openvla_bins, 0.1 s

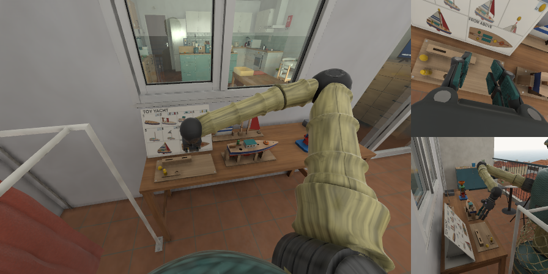R -72 49 711, -10 33 94, 98 -11 14, 44. Camera 621, 0 -80 -60

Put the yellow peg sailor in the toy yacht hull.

112 136 126 129 129 128 100
